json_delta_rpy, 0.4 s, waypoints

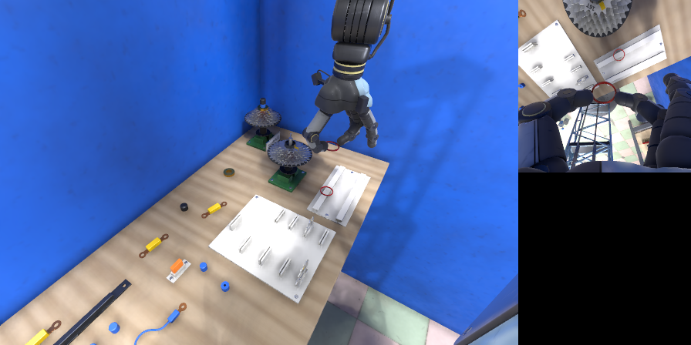R 541 -144 220, 0 0 -100, -11 -99 0, 32, tips 0 -30 158, 30 101 173, 0 25 160, -30 100 173. Camera 184 282 597, 64 -39 -66, -53 -85 -1

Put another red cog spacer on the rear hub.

{"arm": {"position": {"x": 53.7, "y": 0.7, "z": 38.3}, "rotation": {"roll": 0.3, "pitch": 0.3, "yaw": 28.6}, "grip": 0.11, "thumb": {"thumb_x": 0.0, "thumb_y": 3.3, "thumb_z": -1.2}, "index": {"index_x": 0.0, "index_y": -1.3, "index_z": 0.4}, "middle": {"middle_x": 0.0, "middle_y": -5.9, "middle_z": -2.9}, "ring": {"ring_x": 0.0, "ring_y": -0.4, "ring_z": 0.2}}}
